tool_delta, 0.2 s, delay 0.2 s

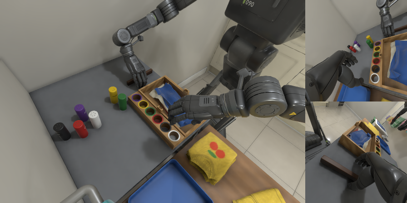R -27 588 611, 3 100 -4, 67 -5 -74, 76, tips 15 1 125, 21 92 126, 4 91 125, -13 90 121, -28 91 108. L 136 416 269, -17 98 4, 95 17 -25, 55, tips 15 -12 124, 21 -82 125, 4 -82 125, -13 -83 122, -27 -85 109. Base. Camera 608, 6 78 62, 100 -8 0

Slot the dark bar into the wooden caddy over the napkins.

R511489499503501500486t500508500i500493500m500492500r500493500l500493501 L500500500500500500501t499500500i500500500m500500500r500500500 B500500500
